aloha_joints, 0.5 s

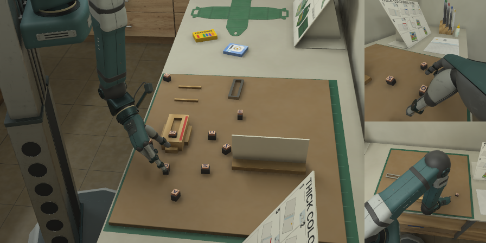R joints 61 67 125 -64 55, 319 -399 62, 64 -14 -76, -21 -98 0, 59, tips 15 -5 125, 15 96 126, 6 43 74. Torso joints 841. Base. Camera 282 -1461 960, 7 80 -59, 99 -13 -6
[1.070, 1.162, 2.180, -1.125, 0.959, 0.62, 0.015, -0.005, 0.125, 0.015, 0.096, 0.126, 0.006, 0.043, 0.074, 0.841, 0.000, 0.000, 0.000]

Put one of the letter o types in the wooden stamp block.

[1.067, 1.139, 2.188, -1.074, 0.910, 0.52, 0.015, 0.003, 0.125, 0.015, 0.089, 0.126, 0.006, 0.044, 0.074, 0.841, 0.000, 0.000, 0.000]
